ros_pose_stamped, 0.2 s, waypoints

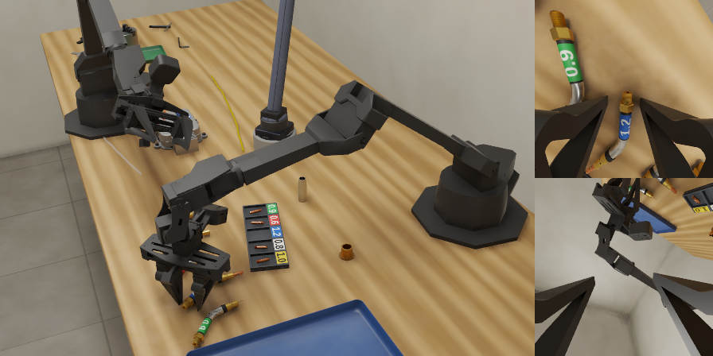R 369 6 211, 52 85 -5, -75 43 -50, 66. L 523 136 13, 1 1 -100, 6 -100 -1, 36. Camera 1176 711 789, -72 -45 -53, -51 86 -5
right_pose: {position: {x: 0.3686, y: 0.0061, z: 0.2110}, orientation: {x: -0.505, y: 0.520, z: 0.170, w: 0.668}}
right_gripper: {position: 0.0660}
left_pose: {position: {x: 0.5234, y: 0.1359, z: 0.0126}, orientation: {x: -1.000, y: -0.030, z: -0.007, w: 0.006}}
left_gripper: {position: 0.0360}

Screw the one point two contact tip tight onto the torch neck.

right_pose: {position: {x: 0.3686, y: 0.0064, z: 0.2109}, orientation: {x: -0.505, y: 0.520, z: 0.170, w: 0.667}}
left_pose: {position: {x: 0.5231, y: 0.1361, z: 0.0190}, orientation: {x: -1.000, y: -0.030, z: -0.005, w: 0.008}}
left_gripper: {position: 0.0358}
